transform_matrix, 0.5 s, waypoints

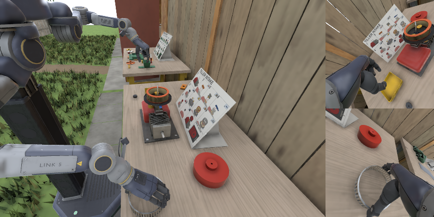R 386 -422 59, -1 0 -100, 96 -29 -1, 96, tips 15 -25 117, 21 119 117, 4 117 119, -13 112 119, -27 108 100. L 462 308 324, 0 0 -100, -91 42 0, 21, tips 15 -22 124, 15 -72 125, 7 -44 74, -10 -40 66, -22 -39 60. Base. Camera 380 -688 606, 18 81 -56, 98 -21 1
right matrix: 0.293 0.956 -0.006 0.386 0.956 -0.293 0.003 -0.422 0.001 -0.007 -1.000 0.059; gripper: 0.096; thumb: 0.015 -0.025 0.117; index: 0.021 0.119 0.117; middle: 0.004 0.117 0.119; ring: -0.013 0.112 0.119; little: -0.027 0.108 0.100
left matrix: -0.421 -0.907 -0.003 0.462 -0.907 0.421 0.004 0.308 -0.003 0.005 -1.000 0.324; gripper: 0.021; thumb: 0.015 -0.022 0.124; index: 0.015 -0.072 0.125; middle: 0.007 -0.044 0.074; ring: -0.010 -0.040 0.066; little: -0.022 -0.039 0.060
base: 0.000 0.000 0.000

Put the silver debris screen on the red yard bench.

right matrix: 0.297 0.955 -0.001 0.384 0.955 -0.297 -0.002 -0.432 -0.002 -0.001 -1.000 0.032; thumb: 0.014 -0.023 0.118; index: 0.021 0.116 0.118; middle: 0.004 0.116 0.119; ring: -0.012 0.111 0.120; little: -0.028 0.108 0.100
left matrix: -0.421 -0.907 -0.003 0.461 -0.907 0.421 0.004 0.309 -0.002 0.004 -1.000 0.324; thumb: 0.015 -0.021 0.124; ring: -0.010 -0.040 0.065; little: -0.021 -0.039 0.059
